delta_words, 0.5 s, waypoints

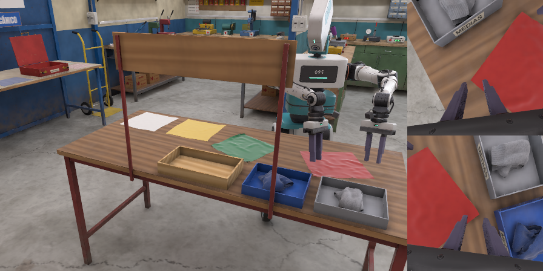R 492 641 1259, 4 97 -24, -75 -13 -65, 38. L 736 641 1244, -7 97 -24, -67 13 73, 38. Base. Camera 1523, 0 39 92, 100 0 0

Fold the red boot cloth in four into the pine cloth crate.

R right 3 down 41 near 20 tipnear 1 ccw 1 tipright 12 L right 1 down 42 near 18 cw 1 tipleft 12 B500500500
